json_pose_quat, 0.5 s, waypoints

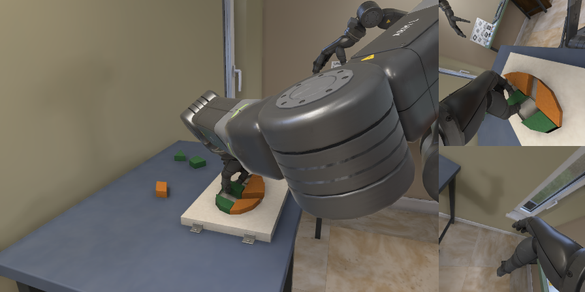R 313 -429 1069, 0 0 -100, 98 -17 0, 96, tips 15 -12 123, 21 106 124, 4 106 125, -13 107 122, -28 104 102. L 378 202 893, 29 -13 -95, 26 96 -5, 13, tips 16 -26 124, 16 -63 125, 7 -45 63, -10 -43 56, -22 -42 51. Camera 84 748 1201, 49 -81 -33, -86 -51 -3
{"right": {"position": [0.313, -0.429, 1.069], "rotation": [0.001, 0.766, 0.643, 0.001], "gripper": 0.096, "thumb": [0.015, -0.012, 0.123], "index": [0.021, 0.106, 0.124], "middle": [0.004, 0.106, 0.125], "ring": [-0.013, 0.107, 0.122], "little": [-0.028, 0.104, 0.102]}, "left": {"position": [0.378, 0.202, 0.893], "rotation": [0.156, 0.125, 0.979, -0.046], "gripper": 0.013, "thumb": [0.016, -0.026, 0.124], "index": [0.016, -0.063, 0.125], "middle": [0.007, -0.045, 0.063], "ring": [-0.010, -0.043, 0.056], "little": [-0.022, -0.042, 0.051]}}

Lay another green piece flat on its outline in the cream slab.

{"right": {"position": [0.313, -0.430, 1.068], "rotation": [0.002, 0.766, 0.643, 0.002]}, "left": {"gripper": 0.018, "thumb": [0.016, -0.022, 0.125], "index": [0.016, -0.067, 0.126], "ring": [-0.011, -0.044, 0.055], "little": [-0.021, -0.041, 0.051]}}
